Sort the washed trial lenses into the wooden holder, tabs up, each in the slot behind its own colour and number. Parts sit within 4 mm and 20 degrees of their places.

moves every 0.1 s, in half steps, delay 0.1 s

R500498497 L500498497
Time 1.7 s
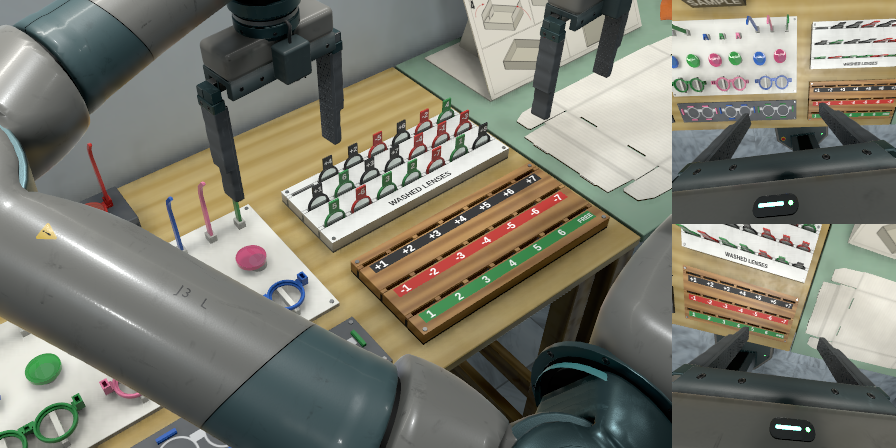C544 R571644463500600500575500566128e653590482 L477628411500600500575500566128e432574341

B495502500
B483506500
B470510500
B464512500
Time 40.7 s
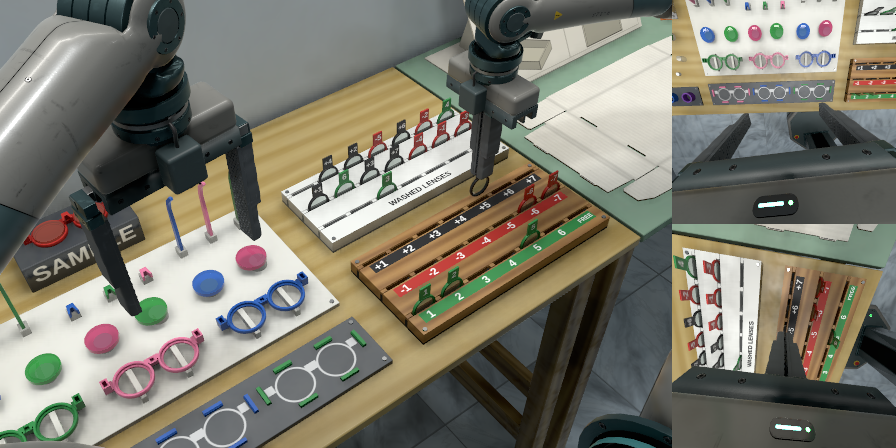C544 R543679461500600500557500418002e626616478 L456628374500600500575500566128e429583297

R503534497
R501526498
hold
hold
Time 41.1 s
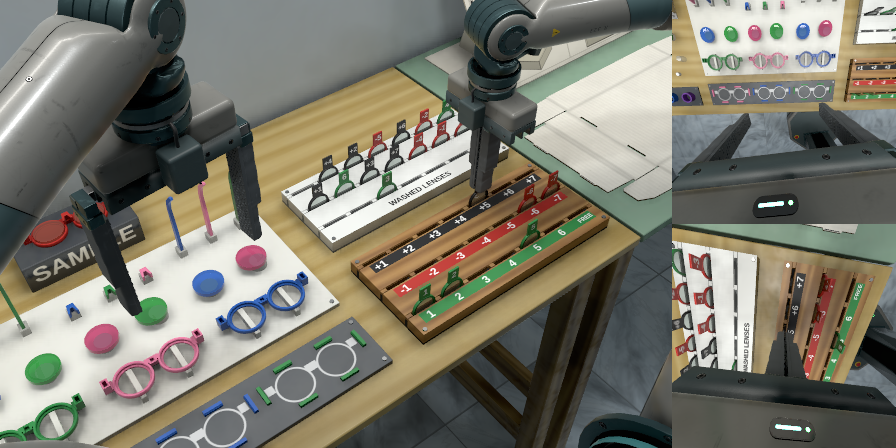C544 R543684461500600500557500418002e627619478 L456628374500600500575500566128e429583297

hold
hold
R501500498500500500524
hold
hold
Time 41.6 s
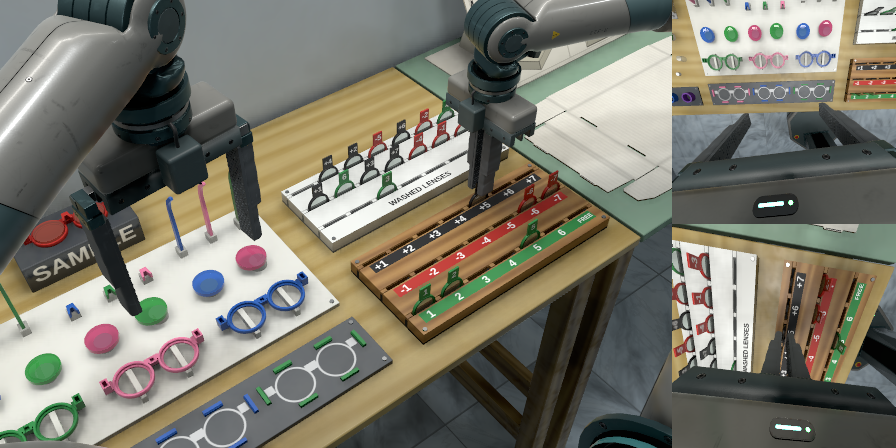C544 R543685461500600500557500418026e627619478 L456628374500600500575500566128e429583297

hold
R500484500
R497464500
R476446504
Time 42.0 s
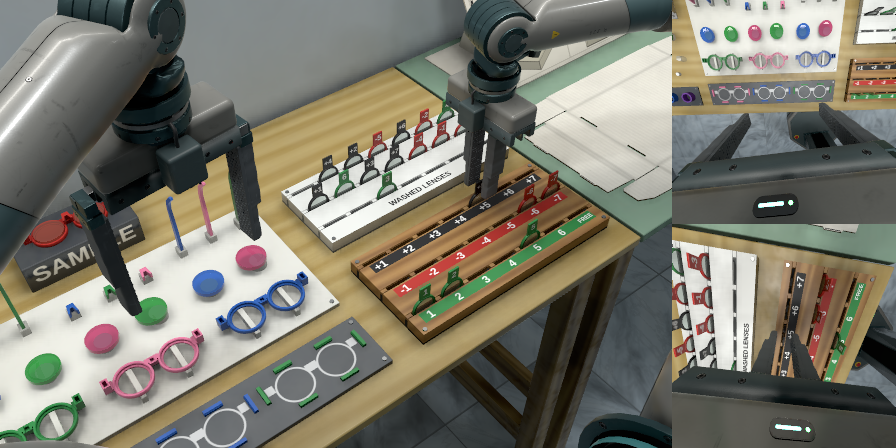C544 R543683461500600500557500418026e627618478 L456628374500600500575500566128e429583297

R442438507
R409442513
R384454518e386470494
R373472519
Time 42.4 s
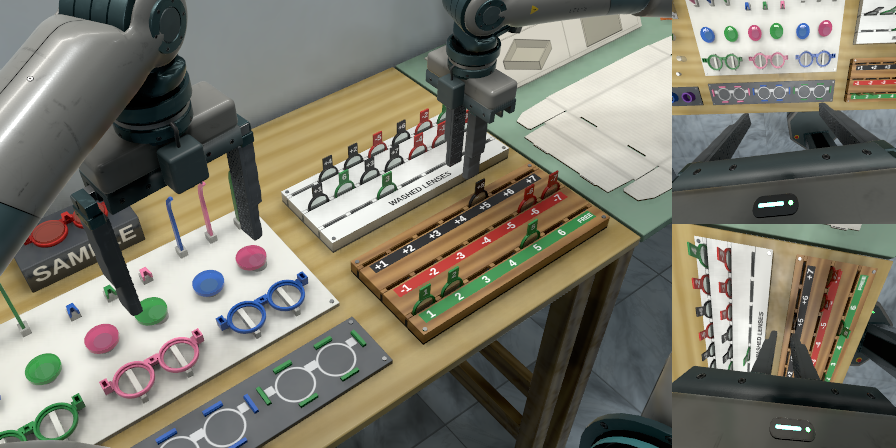C544 R531674463500600499557499418026e614614478 L456628374500600500575500566128e429583297

R368490521
R385516517
R416546514
R451566509
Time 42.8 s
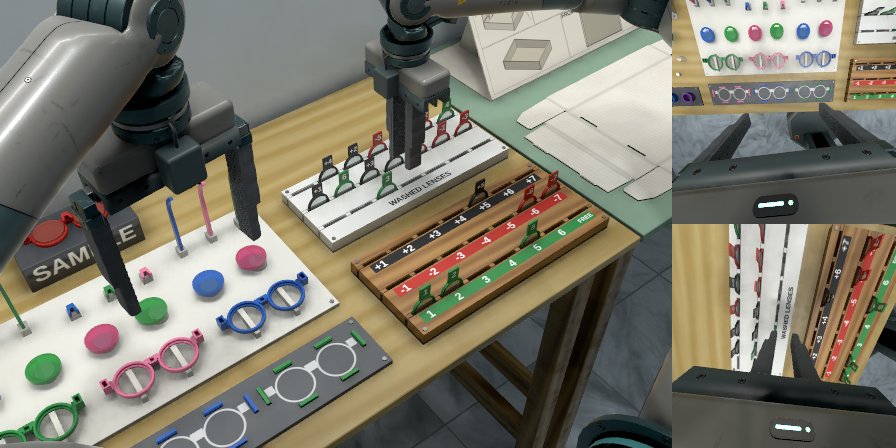C544 R511675466501600499557499418026e596613475 L456628374500600500575500566128e429583297

R478566505
R493548502
R500526500
hold
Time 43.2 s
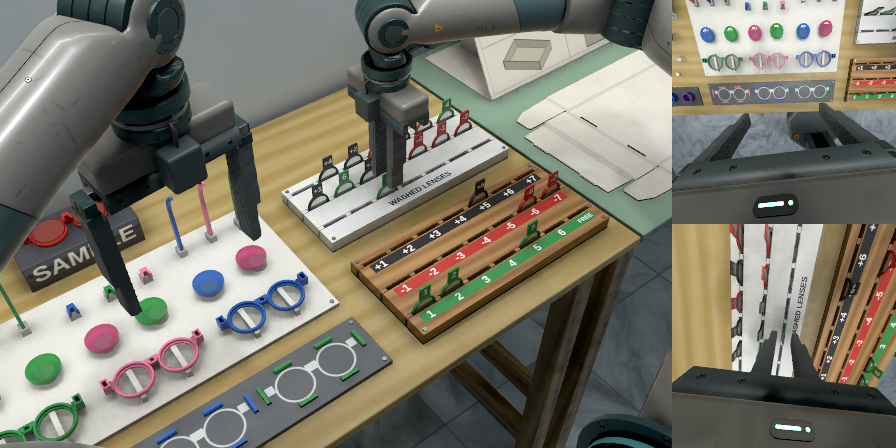C544 R508684467500600500557499418026e593618475 L456628374500600500575500566128e429583297

hold
hold
hold
R501498498500500500474
hold
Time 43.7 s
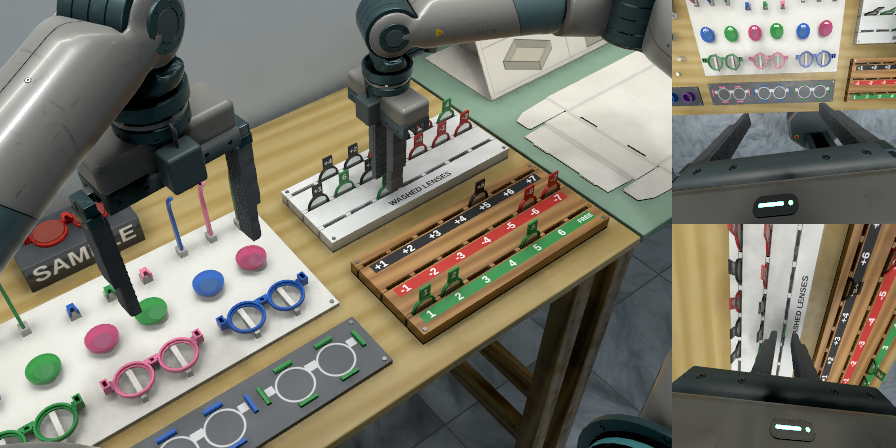C544 R508685467500600500557500418002e593618475 L456628374500600500575500566128e429583297

R501498498
hold
R501486498
R501462498
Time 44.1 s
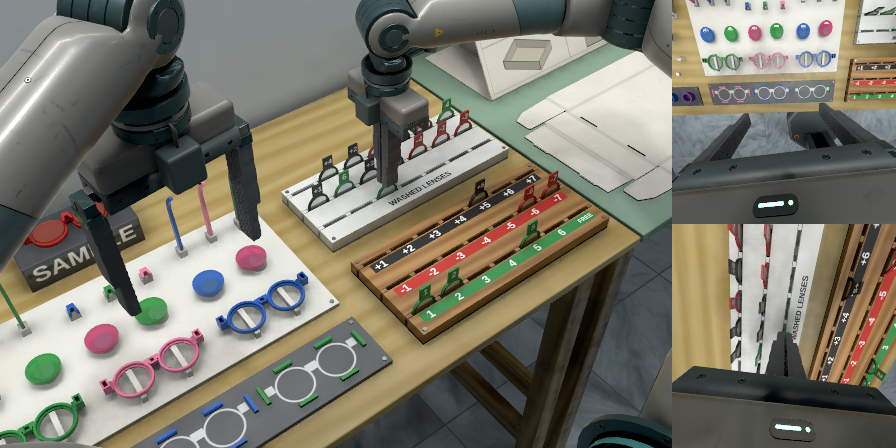C544 R508684467500600500557500418002e593618475 L456628374500600500575500566128e429583297

R508430491
R518404476
R538406448
R559432419
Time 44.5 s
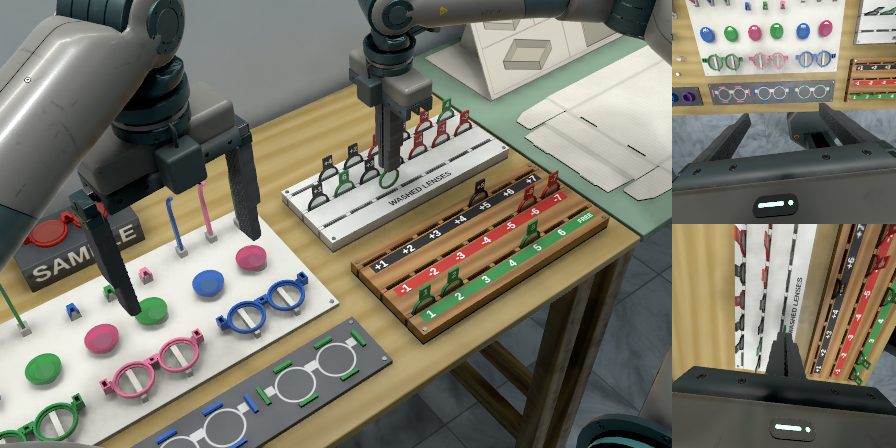C544 R510672464500600500557500418002e595612475 L456628374500600500575500566128e429583297

R575468396
R583496384e538496508
R587512380e533502507
R588520378498500499500e529504506
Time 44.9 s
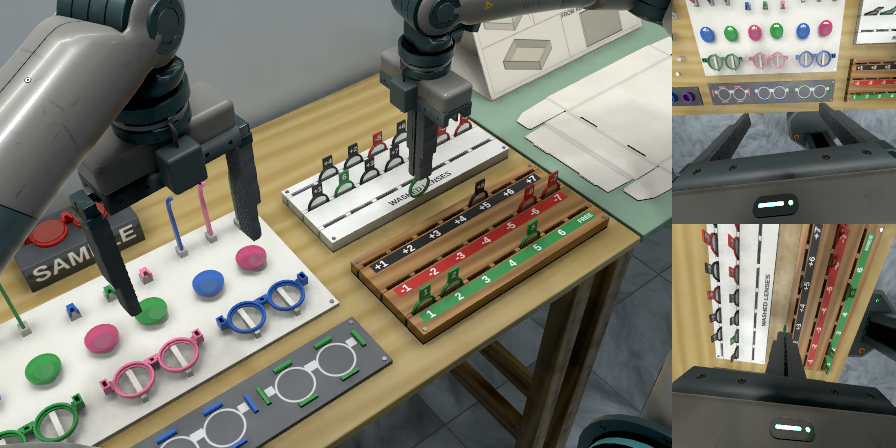C544 R522668446499600501557501418002e602609476 L456628374500600500575500566128e429583297

R585528381
R582534389
R565540409
R545548436
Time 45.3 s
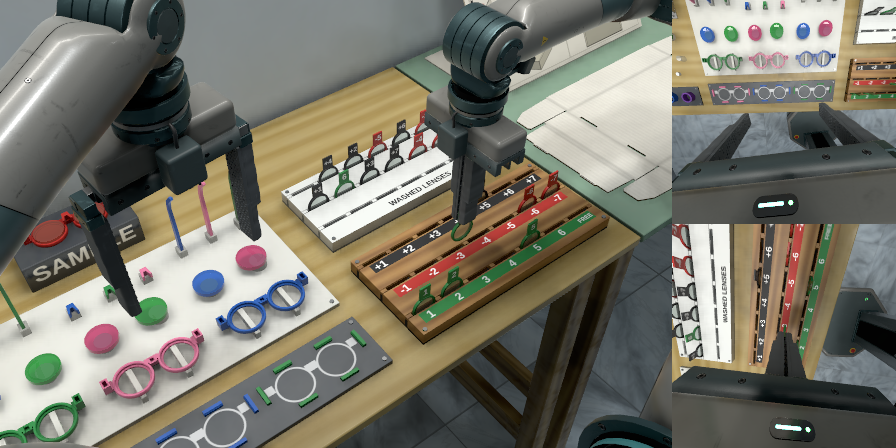C544 R536674427500600501557501418002e604611477 L456628373500600500575500566128e429583297

R525550464
R513546485
R506540492
R503534497
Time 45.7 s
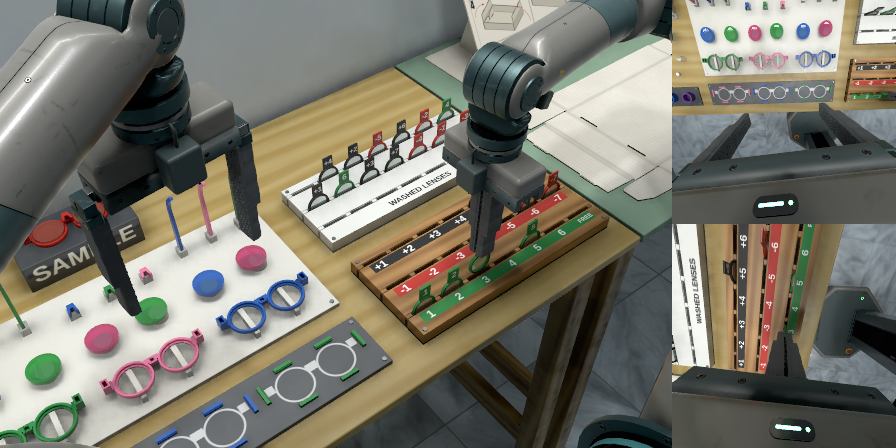C544 R538682424500600500557500418002e604616477 L456628374500600500575500566128e429583297

R501526498
R501514498
R503506500
hold
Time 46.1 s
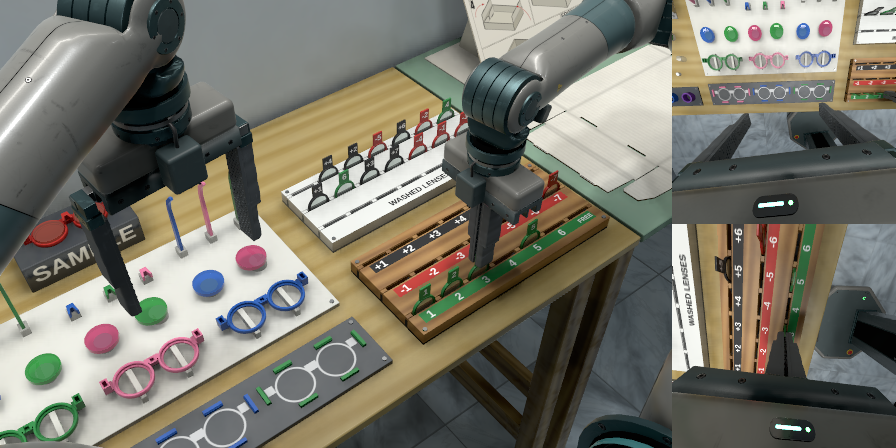C544 R538684424500600500557500418002e604619477 L456628374500600500575500566128e429583297

hold
hold
R501498498500500500524
hold
hold
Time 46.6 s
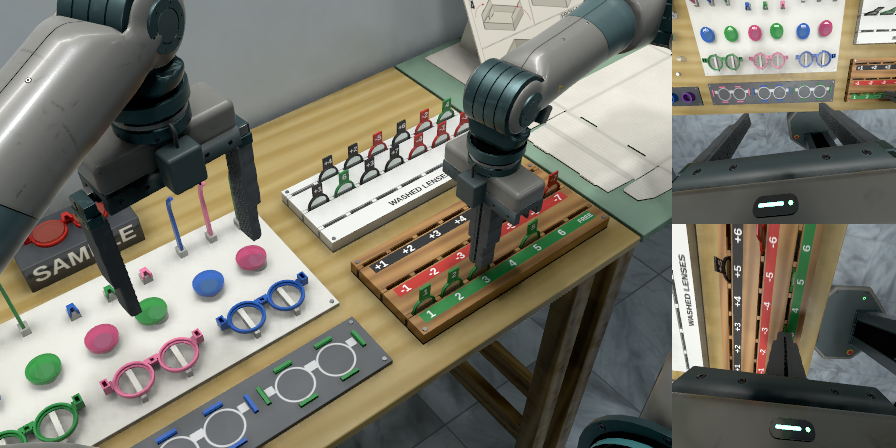C544 R538685424500600500557500418019e604619477 L456628374500600500575500566128e429583297

hold
R501488498
R500466500
R491446514
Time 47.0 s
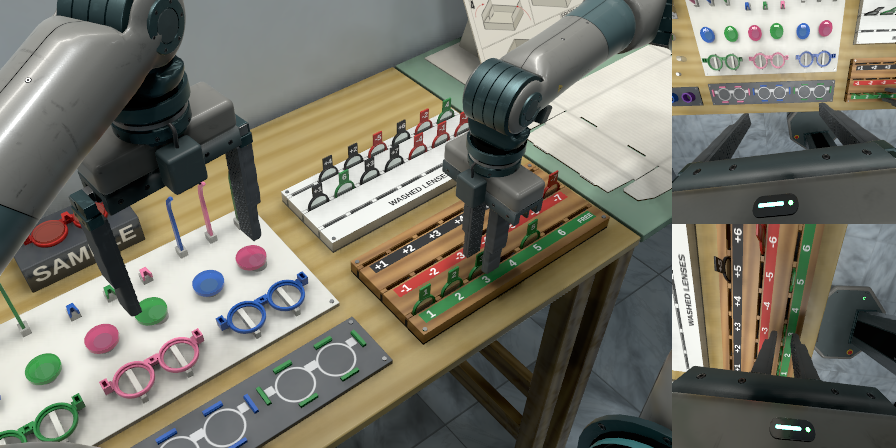C544 R538684424500600500557500418026e604618477 L456628374500600500575500566128e429583297

R475432536
R458438564e503460500
R441454587
R432474602
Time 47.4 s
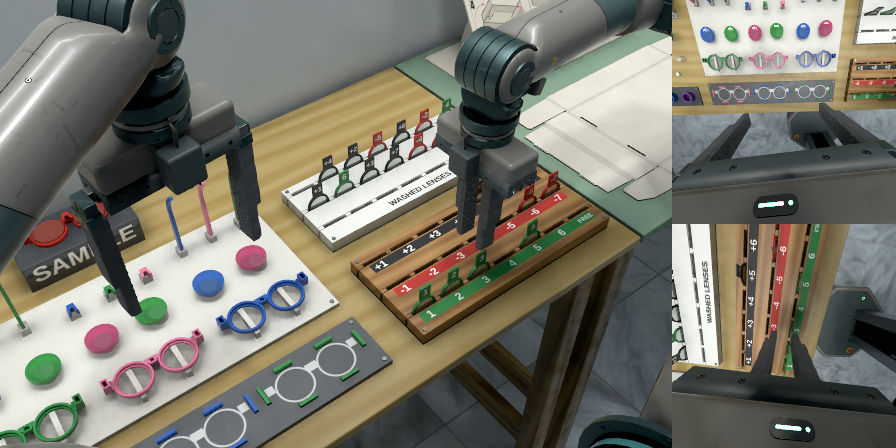C544 R534674430500600500557500418026e604612477 L456628373500600500575500566128e429583297

R428486606
R425490609
R424490608
R422490610
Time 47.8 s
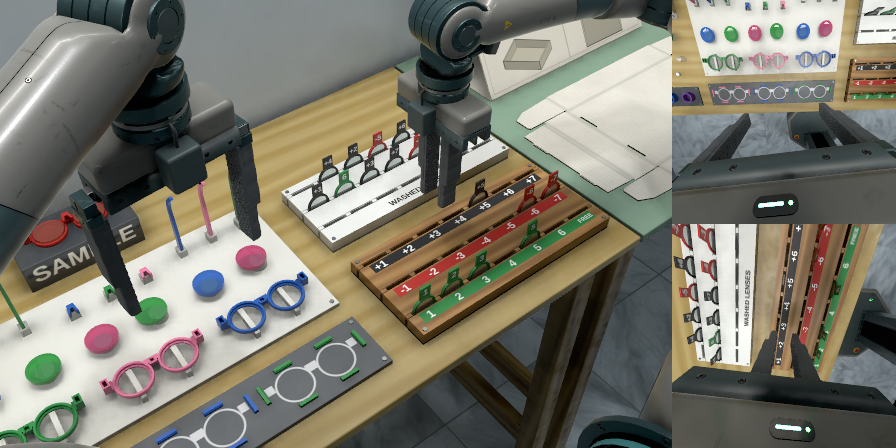C544 R520671450501600499557499418026e600612476 L456628374500600500575500566128e429583297

R424492611e452494489
R425500609
R428514606
R439536587
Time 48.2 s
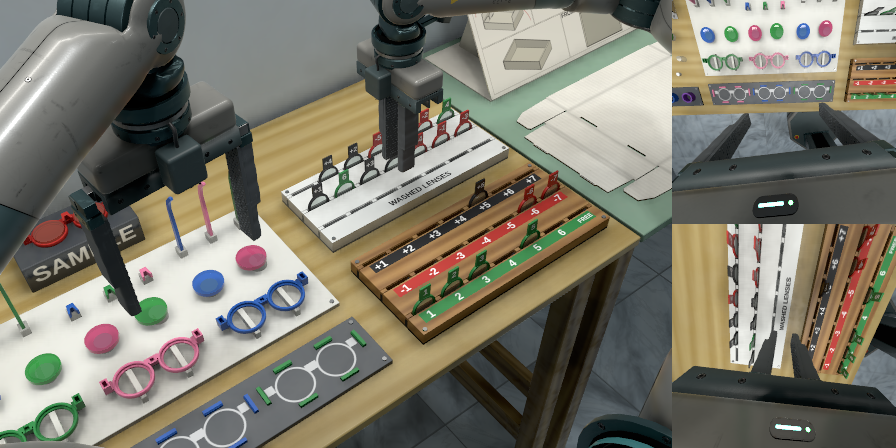C544 R508671468501600499557499418026e592611474 L456628374500600500575500566128e429583297

R459560559
R479572532
R493568512
R499548504
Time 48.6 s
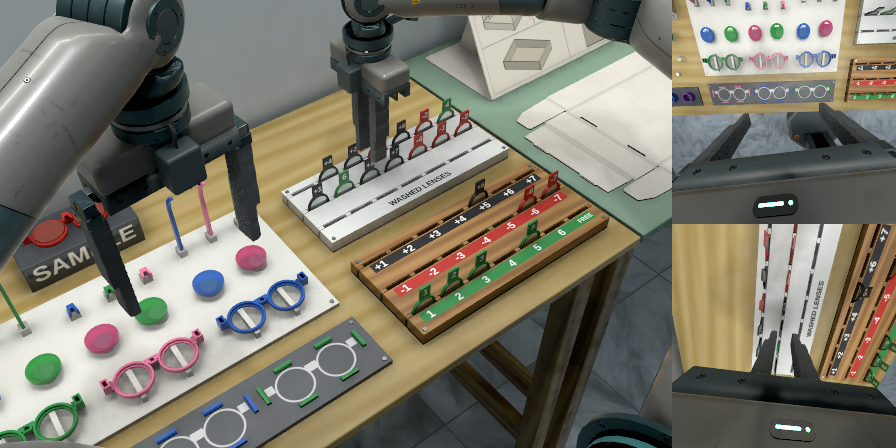C544 R502680476501600499557499418026e587616473 L456628374500600500575500566128e429583297

hold
hold
hold
hold
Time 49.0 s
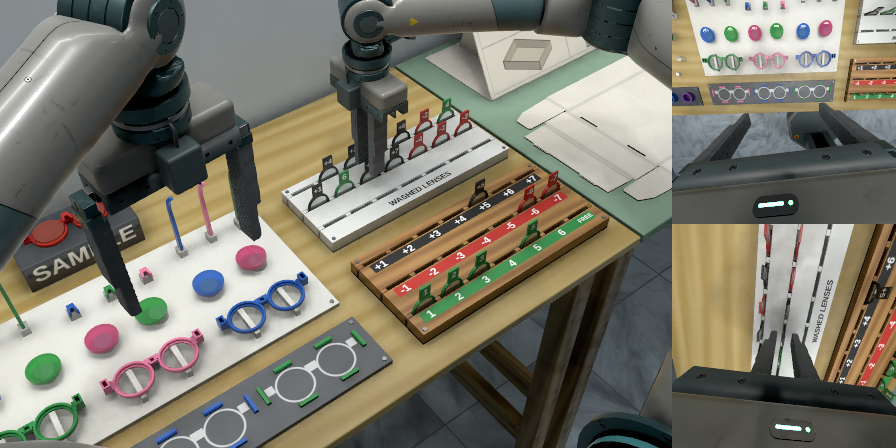C544 R502684476500600500557500418026e587618473 L456628373500600500575500566128e429583297

R501500498500500500474
hold
hold
hold
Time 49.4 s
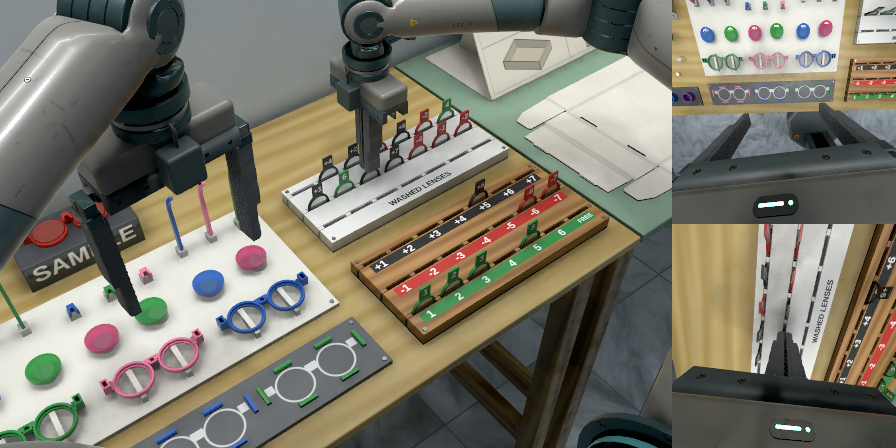C544 R502685476500600500557500418002e587618473 L456628373500600500575500566128e429583297

R501494498
R503476500
R503450497
R510418488
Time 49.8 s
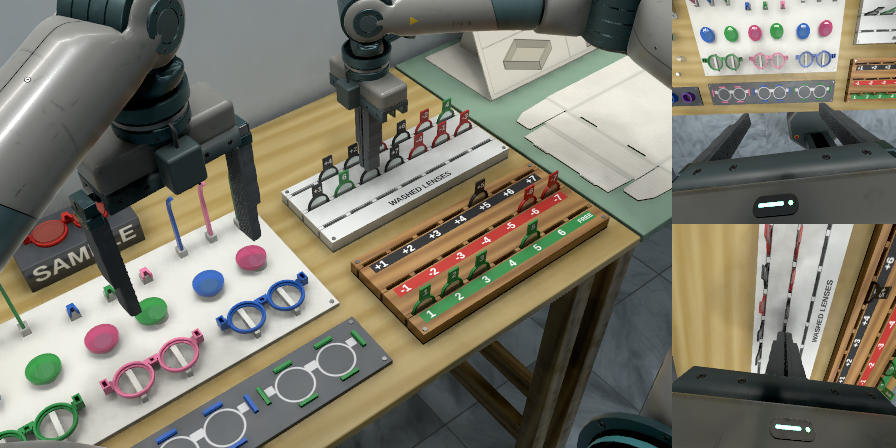C544 R502682476500600500557500418002e587617473 L456628374500600500575500566128e429583297

R520402473
R542418443
R560450418
R574488398
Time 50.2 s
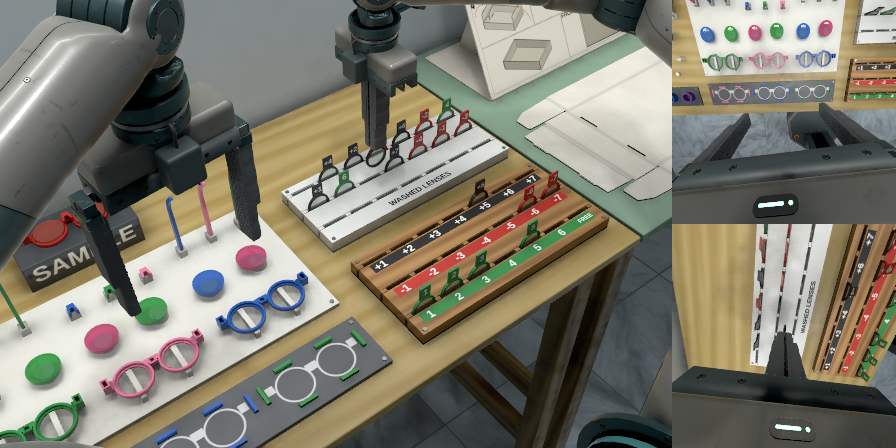C544 R507669469500600501557501418002e592610474 L456628373500600500575500566128e429583297

R580514390e549504512
R577532395e545516511
R568542405e536524509
R550546430e523530506
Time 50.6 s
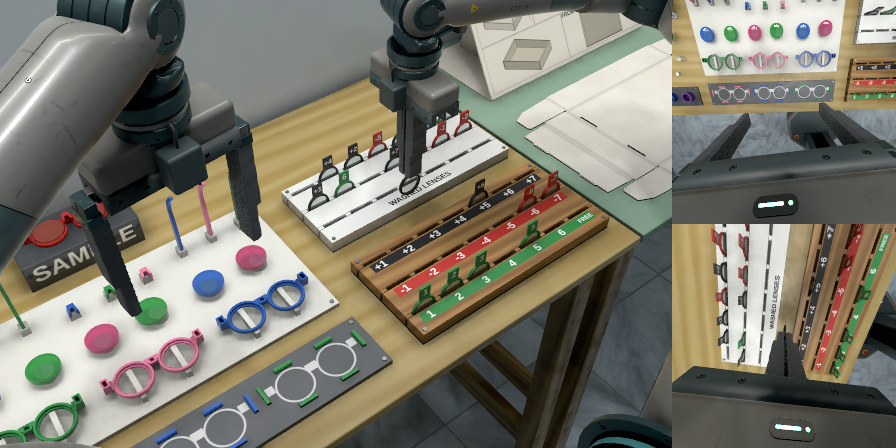C544 R520673450500600501557501418002e600612476 L456628373500600500575500566128e428583297

R531550456e509530502
R516548477
R508542491
R505536497
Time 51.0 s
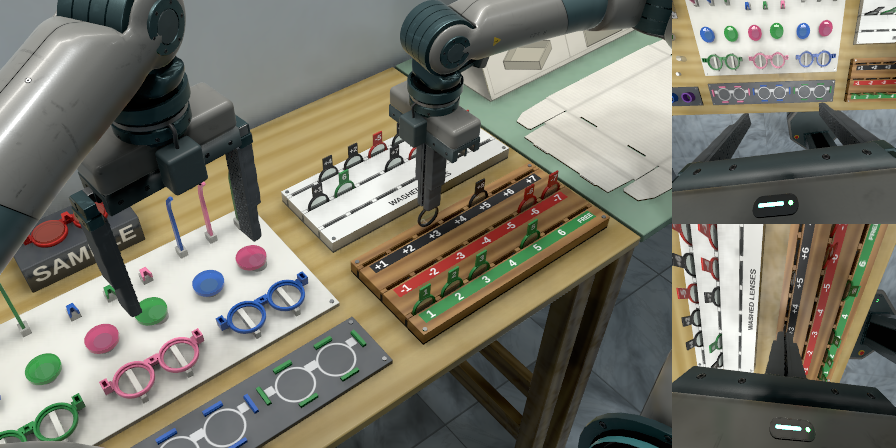C544 R523680446500600500557500418002e602616477 L456628374500600500575500566128e429583297

R503530500
R501520498
hold
hold
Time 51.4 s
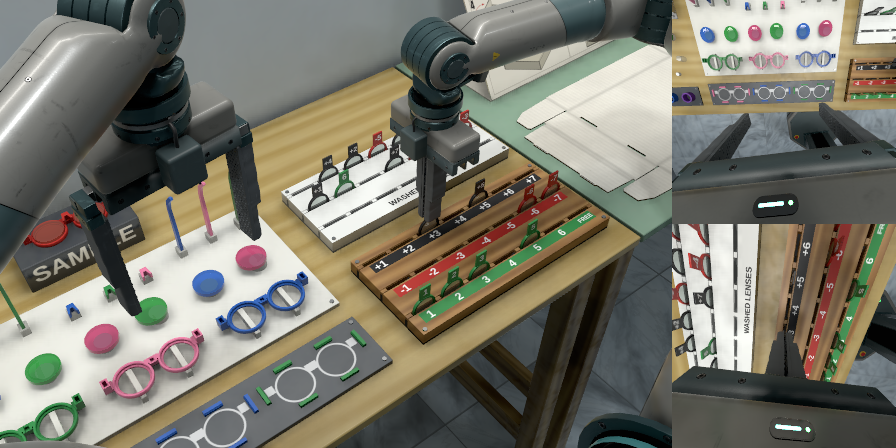C544 R523684446500600500557500418002e602618477 L456628374500600500575500566128e429583297

R501500498
hold
hold
R503498500500500500524
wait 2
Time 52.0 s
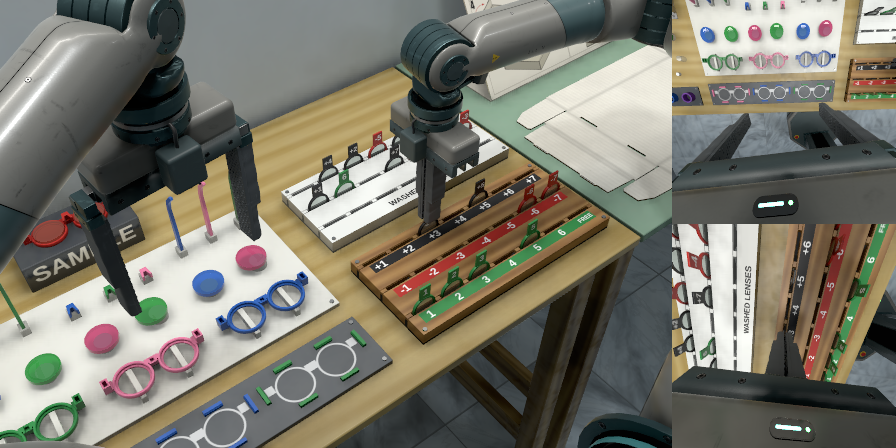C544 R523685446500600500557500418022e602618477 L456628374500600500575500566128e429583297

hold
R501488498
R501468498
R498448512
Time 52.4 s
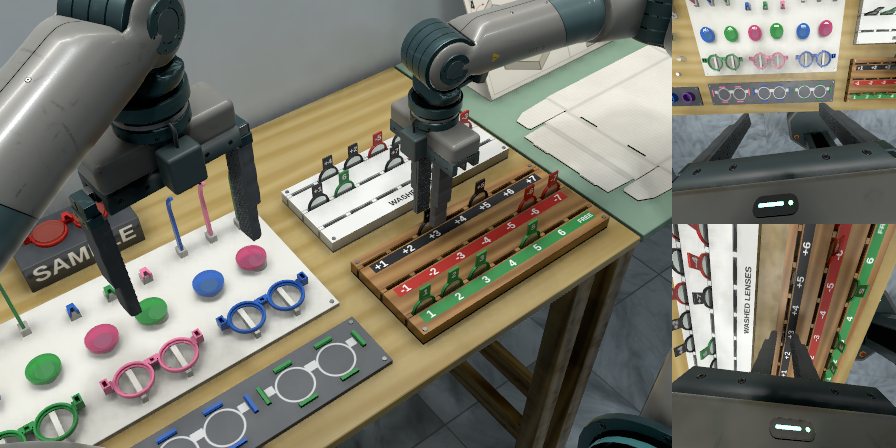C544 R523682446500600500557500418026e602618477 L456628374500600500575500566128e429583297

R490432534
R482436566
R475450593
R469468609
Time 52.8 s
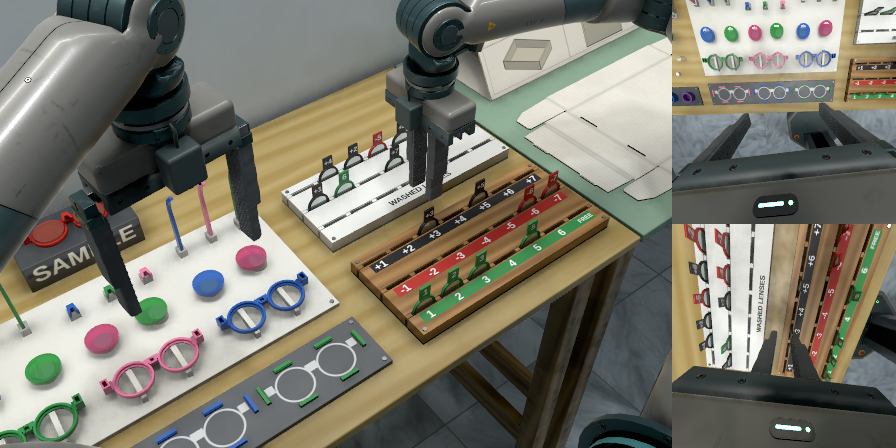C544 R519673457500600499557499418026e602613477 L456628373500600500575500566128e429583297

R467480618
R469494619
R468512617
R474536598
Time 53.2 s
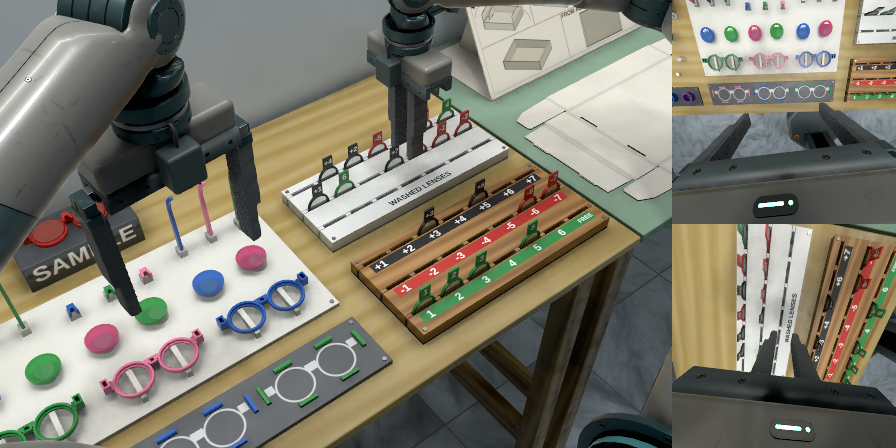C544 R514672477501600499557499418026e599612476 L456628374500600500575500566128e429583297

R482560566
R492568535
R499562514
R502544504
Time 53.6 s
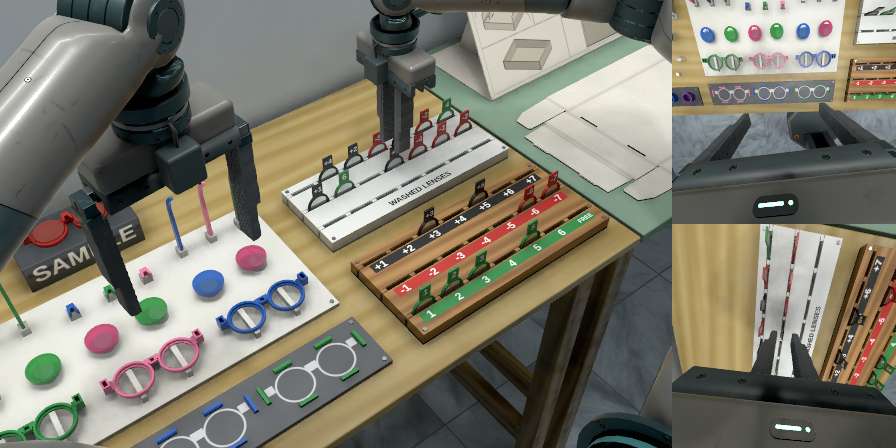C544 R512681483501600499557499418026e597617476 L456628374500600500575500566128e429583297

R503524500
hold
hold
hold
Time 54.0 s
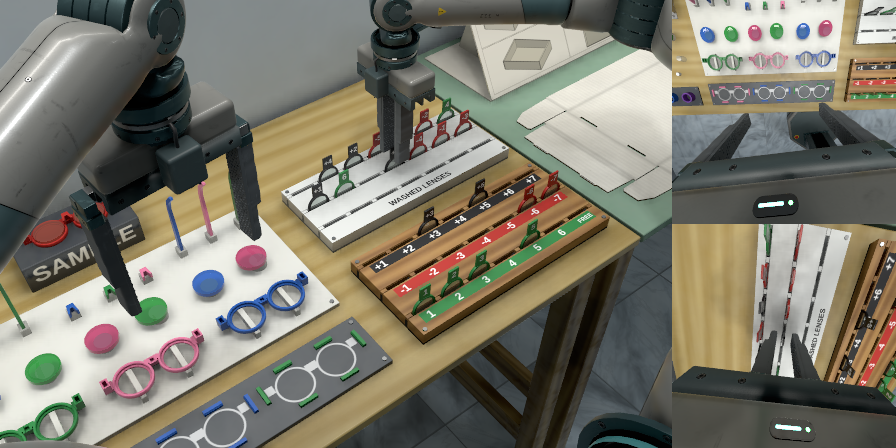C544 R512685483500600500557500418026e597619476 L456628374500600500575500566128e429583297

hold
R501498498500500500474
hold
hold
hold
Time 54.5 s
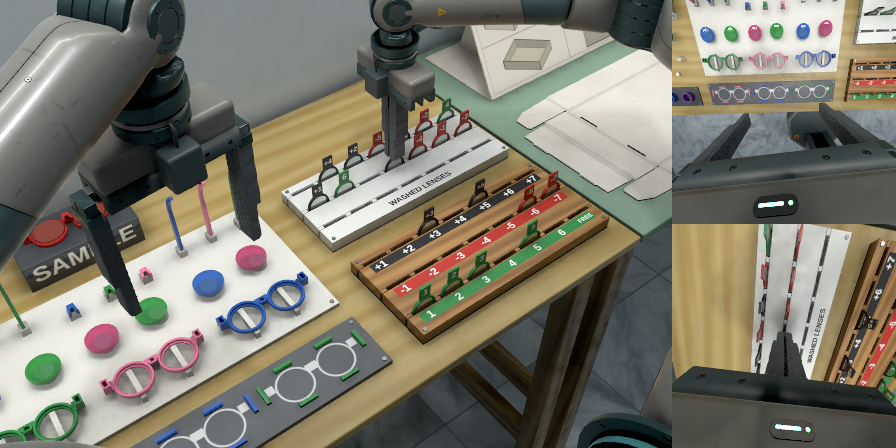C544 R512685483500600500557500418002e597619476 L456628374500600500575500566128e429583297

R501484498
R501462498e494476501
R513430497
R531404494
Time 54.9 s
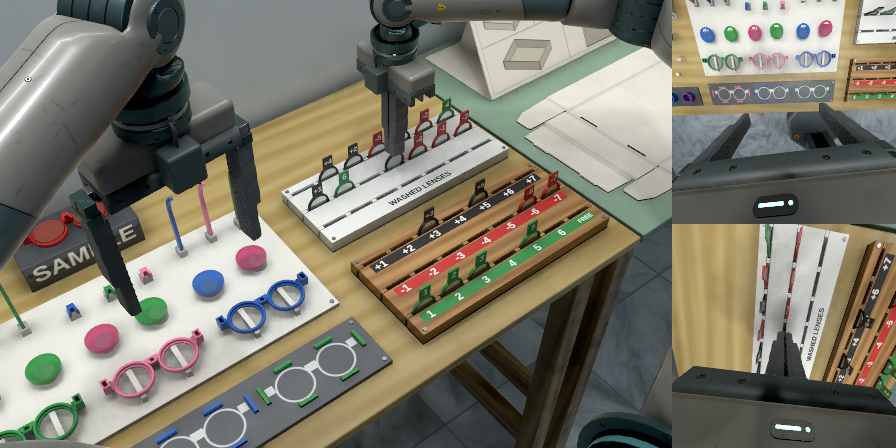C544 R512680483500600500557500418002e597616476 L456628374500600500575500566128e428582297

R563406490
R598432485
R627466481
R640494478
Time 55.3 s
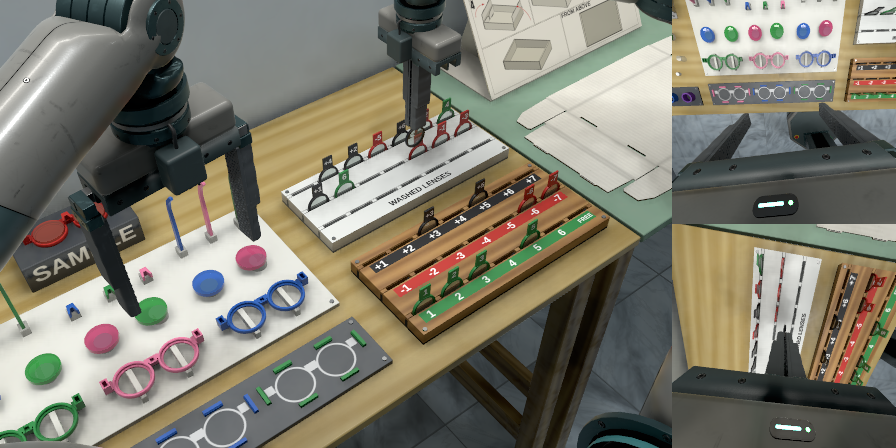C544 R525668481500600501557501418002e610610478 L456628373500600500575500566128e428582297

R647512476
R648520475
R643526475
R633532477
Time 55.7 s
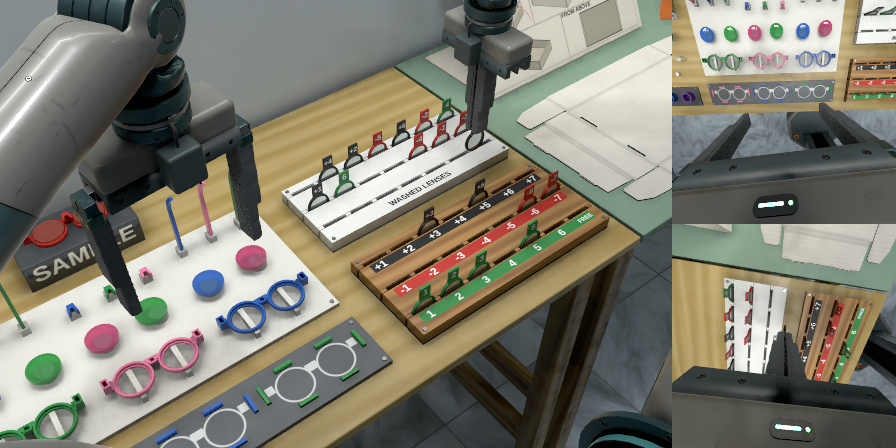C544 R549670477500600501557501418002e634612477 L456628374500600500575500566128e428582297

R609540481
R574548489e568516484
R540548492
R518546494
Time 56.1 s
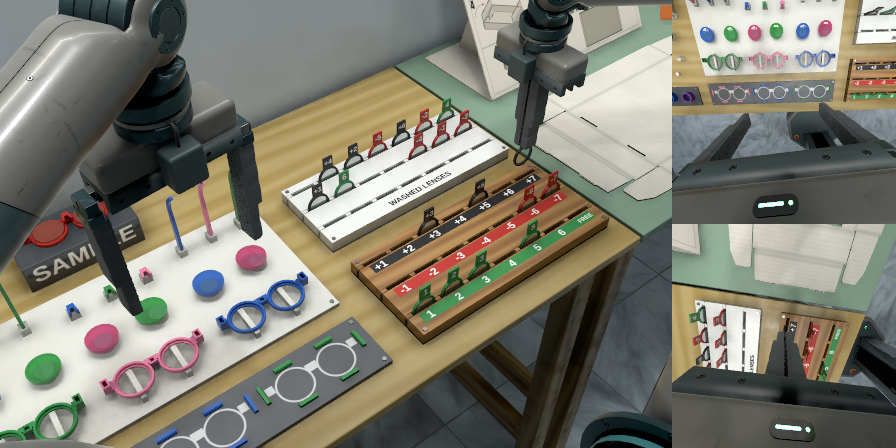C544 R563678475500600500557500418002e648615475 L456628374500600500575500566128e428583297

R505538497
R503534497
R501524498
R501514498
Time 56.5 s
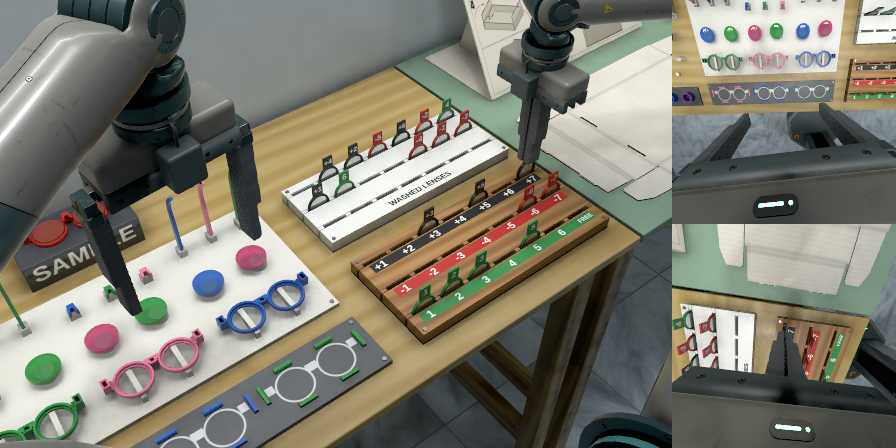C544 R564684475500600500557500418002e649618475 L456628374500600500575500566128e428583297

hold
hold
R501502498502500501524
hold
R501500498
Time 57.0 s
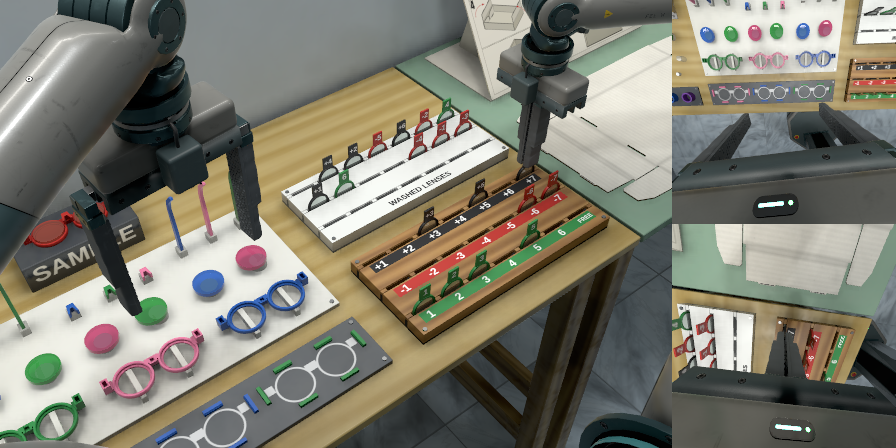C544 R564685475500600500557500418026e649618474 L456628374500600500575500566128e428583297

R501498498500500500500
R500492497
R500476497
R497456500
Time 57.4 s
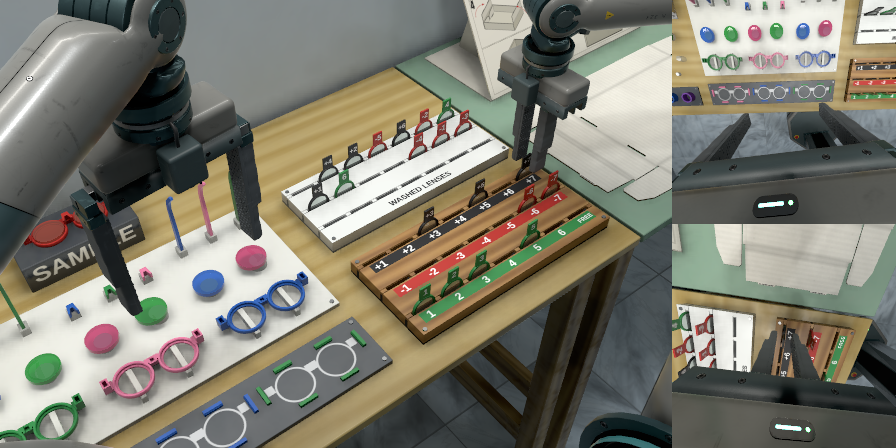C544 R564683475500600500557500418026e649618474 L456628374500600499575500566128e429583297

R489432514
R477420531
R458430557
R443452578
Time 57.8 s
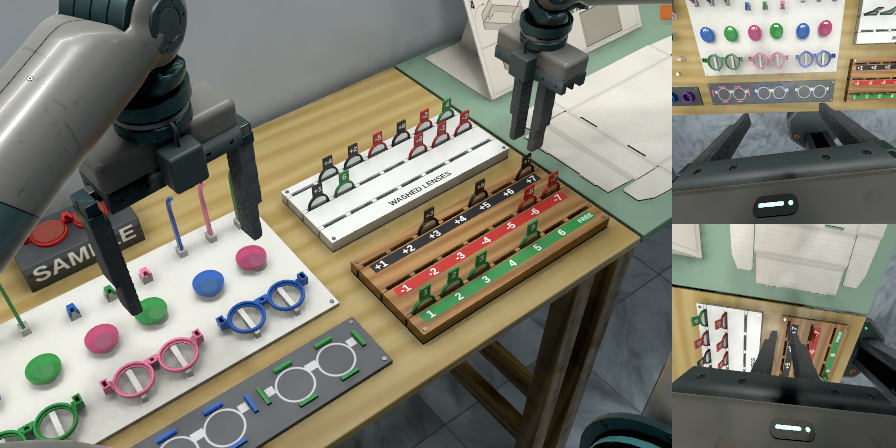C544 R561673479500600500557500418026e646614475 L456628374500600500575500566128e429583297

R432474595e415486515
R429490602e412488513
R431512599
R438532591
